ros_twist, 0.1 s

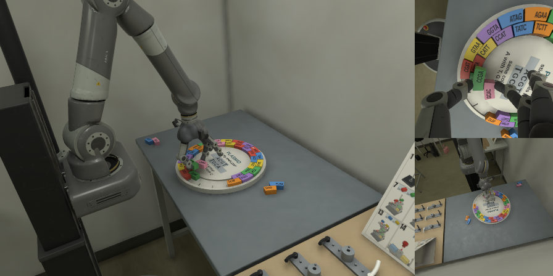R 412 76 79, 3 1 -100, 97 24 4, 44, tips 0 -35 176, 30 100 175, 0 32 178, -30 99 175. Base. Camera 25 -889 720, 37 80 -47, 88 -46 -9

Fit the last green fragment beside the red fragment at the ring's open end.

twist: {linear: {x: -0.054, y: -0.124, z: -0.021}, angular: {x: 0.00, y: 0.01, z: 0.59}}
gripper: {position: 0.029}
thumb: {thumb_x: 0.000, thumb_y: 0.000, thumb_z: 0.000}
index: {index_x: 0.000, index_y: 0.000, index_z: 0.000}
middle: {middle_x: 0.000, middle_y: 0.000, middle_z: 0.000}
ring: {ring_x: 0.000, ring_y: 0.000, ring_z: 0.000}
cmd_vel: {linear: {x: 0.000, y: 0.000}, angular: {z: 0.00}}
